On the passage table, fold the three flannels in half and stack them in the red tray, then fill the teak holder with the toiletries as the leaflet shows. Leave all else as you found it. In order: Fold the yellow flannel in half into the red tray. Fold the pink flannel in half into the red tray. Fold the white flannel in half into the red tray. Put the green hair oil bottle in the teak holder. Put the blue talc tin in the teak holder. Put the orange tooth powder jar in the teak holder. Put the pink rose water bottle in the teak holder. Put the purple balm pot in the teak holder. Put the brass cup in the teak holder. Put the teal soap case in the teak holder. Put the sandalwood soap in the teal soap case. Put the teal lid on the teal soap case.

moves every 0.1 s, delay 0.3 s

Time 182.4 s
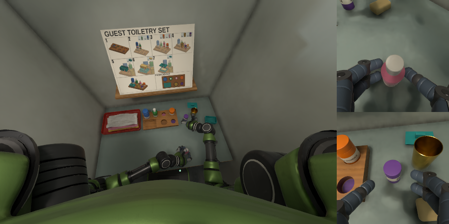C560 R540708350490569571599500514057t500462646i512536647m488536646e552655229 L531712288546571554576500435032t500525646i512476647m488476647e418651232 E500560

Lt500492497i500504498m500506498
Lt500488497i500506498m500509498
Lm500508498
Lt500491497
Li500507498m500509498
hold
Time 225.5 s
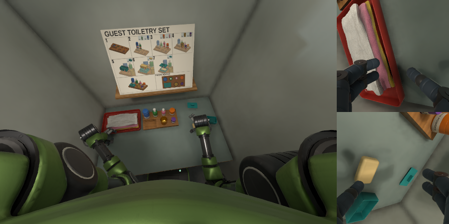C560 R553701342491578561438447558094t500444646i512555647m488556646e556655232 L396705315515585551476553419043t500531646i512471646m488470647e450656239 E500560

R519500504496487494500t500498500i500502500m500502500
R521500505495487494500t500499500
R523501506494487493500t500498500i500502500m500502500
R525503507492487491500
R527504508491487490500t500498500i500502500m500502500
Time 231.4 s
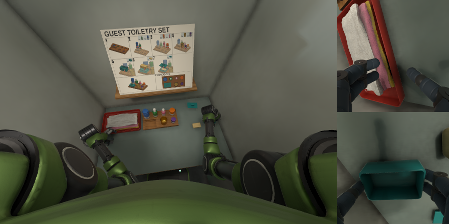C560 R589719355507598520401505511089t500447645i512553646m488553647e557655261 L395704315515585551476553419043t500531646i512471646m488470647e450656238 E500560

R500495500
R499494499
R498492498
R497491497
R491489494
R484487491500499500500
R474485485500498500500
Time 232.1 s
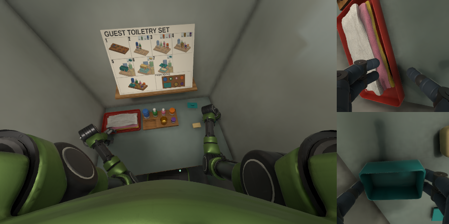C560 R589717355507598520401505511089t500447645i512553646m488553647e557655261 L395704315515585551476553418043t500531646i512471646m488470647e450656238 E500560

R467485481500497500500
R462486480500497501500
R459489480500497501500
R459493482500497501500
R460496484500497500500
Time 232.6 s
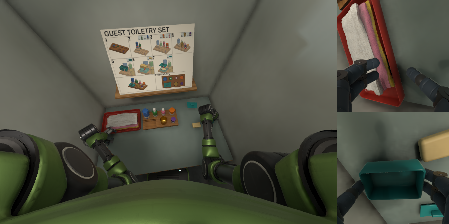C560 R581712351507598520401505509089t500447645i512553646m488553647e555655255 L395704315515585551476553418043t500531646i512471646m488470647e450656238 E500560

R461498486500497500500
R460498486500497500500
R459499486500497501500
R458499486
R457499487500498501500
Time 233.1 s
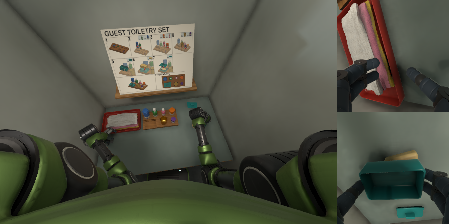C560 R563709344506598521400505505089t500447645i512553646m488553647e554656248 L396704315515585551476553418043t500531646i512471646m488470647e450656239 E500560

R457499487499498500500
R456499488499497500500
R456499489500497501500
R456499490500497501500
R456499491
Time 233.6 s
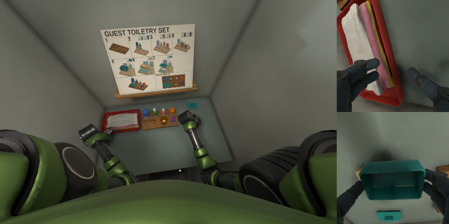C560 R545709339505598521400505501089t500447645i512553646m488553647e554656246 L396704315515585551476553418043t500531646i512471646m488470647e450656239 E500560

R456499492500498500500
R456500492500497501500
R456500493500497501500
R456500493499497501500
R455500493
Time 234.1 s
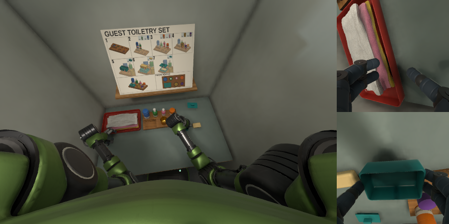C560 R526708335505598521400505498089t500447645i512553646m488553647e552656249 L396705315515585551476553418043t500531646i512471646m488470647e450656239 E500560

R455500492500498500500
R456500493500498500500
R457500493500497501500
R458500493500497501500
R459501494500497501500
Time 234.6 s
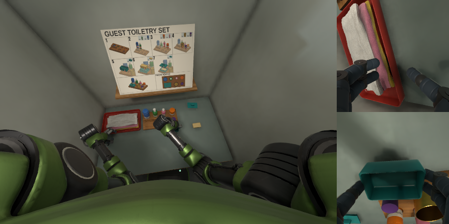C560 R506709332504598521400505494089t500447645i512553646m488553647e545655255 L396705315515585551476553418043t500531646i512471646m488470647e450656239 E500560

R458501496
R456501498500497500500
R455500501500497500500
R456500504500497500500
R461501507500498501500
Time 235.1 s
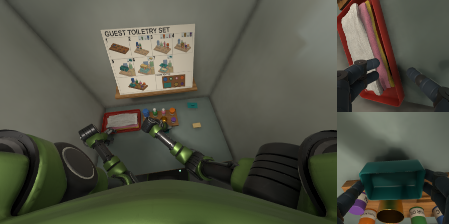C560 R489709330503598522401505490089t500447645i512553646m488553647e535652261 L396705315515585551476553418043t500531646i512471646m488470647e450656239 E500560

R467501509500498501500
R476502512
R484502514
R490502518
R493502521
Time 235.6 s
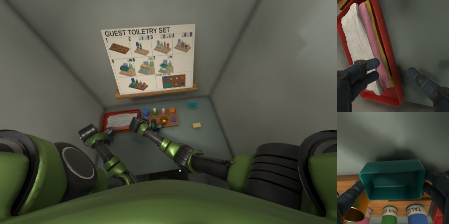C560 R469710332502598522401505487089t500447646i512553646m488553647e521646268 L396705315515585551476553418043t500531646i512471646m488470647e451656238 E500560

R494503523
R496503522
R497502517
R498501512
R499500506
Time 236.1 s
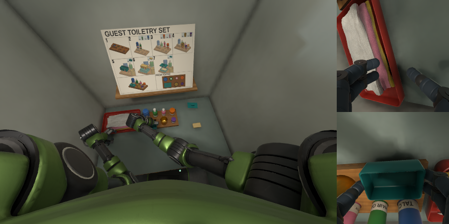C560 R464712340502598521401505486089t500447645i512553646m488553647e513641275 L396705315515585551476553419043t500531646i512471646m488470647e451656238 E500560

hold
hold
R501499500
hold
hold
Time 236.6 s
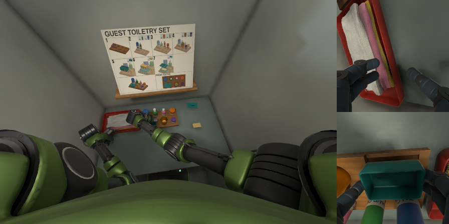C560 R462712345502598521401505486089t500447645i512553646m488553647e510637279 L396705315515585551476553419043t500531646i512471646m488470647e451656238 E500560

R501500499
R501501499
R501503499
R501504499
R501505499
R501506499
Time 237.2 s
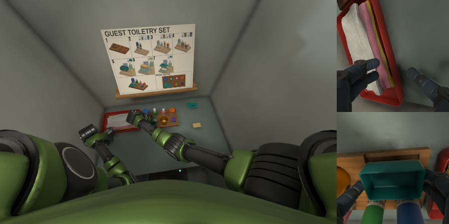C560 R462713345502598522401505486089t500447645i512553646m488553647e510637279 L396705315515585551476553418043t500531646i512471646m488470647e451656238 E500560

R501506499
R501506498
R501504499
R501504499
hold
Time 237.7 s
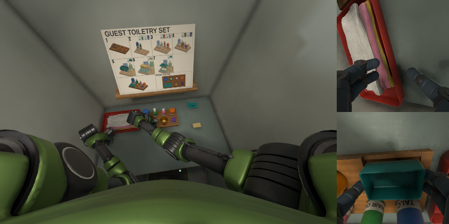C560 R462716345502598522401505486089t500447645i512553646m488553647e509636280 L396705315515585551476553419043t500531646i512471646m488470647e451656238 E500560

hold
hold
R501499499
R501498499
R501497499
R501498498
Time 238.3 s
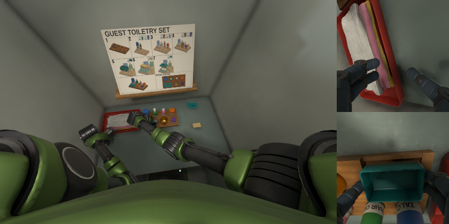C560 R462717346502598522401505486089t500446645i512553647m488553646e509635281 L396705315515585551476553419043t500531646i512471646m488470647e451656239 E500560

R501498497
R502499495499500500500
R502499496498500500500
R502499497497500500500
R501499500496500500500
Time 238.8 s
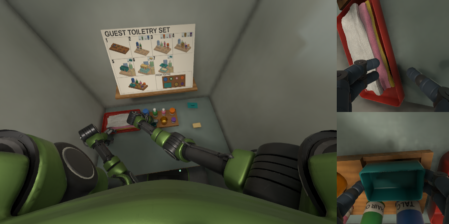C560 R462716345502598522401505486089t500446645i512553646m488553646e509636280 L396705315515585551476553418043t500531646i512471646m488470647e451656238 E500560

R501500501495500499500
R500501502494500499500
R500500502494500499500
R500500501494500499500
hold
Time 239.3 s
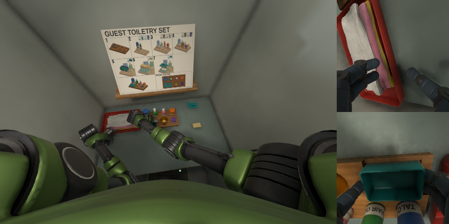C560 R463716344502599517401505486089t500446645i512553646m488553646e508635281 L396705315515585551476553418043t500531646i512471646m488470647e451656238 E500560

R501500500497500500500
hold
hold
hold
hold
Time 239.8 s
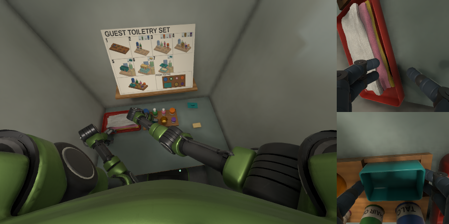C560 R462717345503600509401505485089t500446645i512553646m488553646e505630286 L396705315515585551476553419043t500531646i512471646m488470647e451656238 E500560

R501500499
R501501499
R501501499
R501501499
hold
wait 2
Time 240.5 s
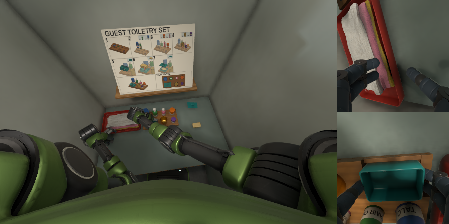C560 R462717345503600509401505485089t500446645i512553646m488553646e505629286 L396705315515585551476553419043t500531646i512471646m488470647e451656238 E500560

Rt500507500i500495500m500495500
Rt500501500i500500501m500500501
Rt500499500i500501500m500501500
Rt500497500i500502500m500503500
Rt500496500i500503500m500503500
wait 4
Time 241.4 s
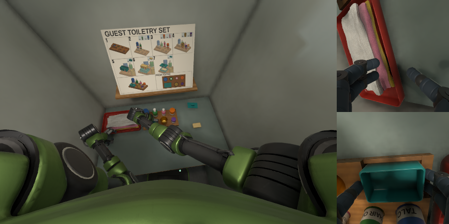C560 R462718345503600509401505485095t500443645i512556647m488556646e504629286 L396705315515585551476553419043t500531646i512471646m488470647e451656238 E500560

hold
R501495499
R501490498t500501500i500499500
R501486497
R502484495t500502500i500500499m500499500
R505486488t500501500i500499500
R510489480t500501500
R517493469500501501500
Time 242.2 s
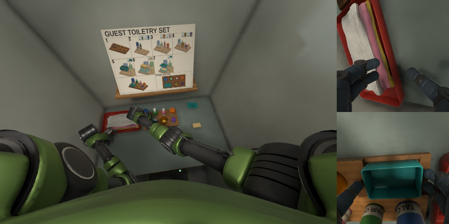C560 R462715345503600509401505485097t500442645i512557647m488557647e506631285 L396705315515585551476553418043t500531646i512471646m488470647e451656238 E500560

R524494463m500499500
R529496467
R532498477500500501500i500499500m500499500
R538500489
R546501496501500502500t500502500
